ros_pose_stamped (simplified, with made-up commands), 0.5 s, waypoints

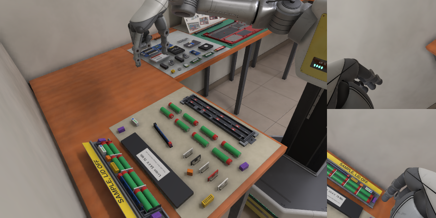R 656 -311 276, 1 0 -100, 100 -1 1, 52, tips 11 4 134, 16 98 136, 7 47 80, -11 43 71. L 624 299 307, 0 0 -100, -100 0 0, 104, tips 9 10 133, 25 -112 135, 6 -113 135, -11 -113 131. Base. Camera 930 140 530, -41 -64 -65, -79 61 -10
right_pose: {position: {x: 0.6562, y: -0.3112, z: 0.2762}, orientation: {x: 0.710, y: 0.704, z: 0.003, w: 0.002}}
right_gripper: {position: 0.0524}
right_thumb: {thumb_x: 0.0109, thumb_y: 0.0038, thumb_z: 0.1340}
right_index: {index_x: 0.0164, index_y: 0.0977, index_z: 0.1359}
right_middle: {middle_x: 0.0067, middle_y: 0.0471, middle_z: 0.0803}
right_ring: {ring_x: -0.0107, ring_y: 0.0433, ring_z: 0.0714}
left_pose: {position: {x: 0.6243, y: 0.2986, z: 0.3066}, orientation: {x: 0.707, y: -0.707, z: 0.000, w: 0.001}}
left_gripper: {position: 0.1037}
left_thumb: {thumb_x: 0.0088, thumb_y: 0.0100, thumb_z: 0.1331}
left_index: {index_x: 0.0249, index_y: -0.1124, index_z: 0.1349}
left_middle: {middle_x: 0.0065, middle_y: -0.1126, middle_z: 0.1353}
left_ring: {ring_x: -0.0113, ring_y: -0.1133, ring_z: 0.1313}
base: {forward: 0.0000, left: 0.0000, turn_left: 0.000}

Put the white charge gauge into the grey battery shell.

right_pose: {position: {x: 0.6974, y: -0.3609, z: 0.1620}, orientation: {x: 0.717, y: 0.697, z: 0.015, w: 0.012}}
right_gripper: {position: 0.0257}
right_thumb: {thumb_x: 0.0149, thumb_y: 0.0231, thumb_z: 0.1225}
right_index: {index_x: 0.0165, index_y: 0.0780, index_z: 0.1240}
right_middle: {middle_x: 0.0063, middle_y: 0.0468, middle_z: 0.0805}
right_ring: {ring_x: -0.0110, ring_y: 0.0430, ring_z: 0.0718}
left_pose: {position: {x: 0.6245, y: 0.2981, z: 0.3065}, orientation: {x: 0.707, y: -0.707, z: -0.001, w: 0.001}}
base: {forward: 0.0000, left: 0.0000, turn_left: 0.001}
